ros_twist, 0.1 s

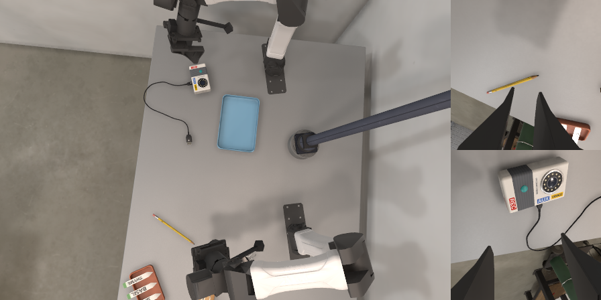R 347 -332 967, 31 33 -89, -19 94 28, 75. L 337 290 963, 38 -20 -90, 1 98 -21, 26. Camera 306 118 1845, -3 -13 -99, -99 11 2

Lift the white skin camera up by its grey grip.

right_twist: {linear: {x: -0.005, y: 0.001, z: -0.023}, angular: {x: 0.25, y: 0.39, z: -0.52}}
right_gripper: {position: 0.075}
left_twist: {linear: {x: 0.002, y: -0.118, z: 0.006}, angular: {x: 0.30, y: -0.14, z: -0.66}}
left_gripper: {position: 0.026}
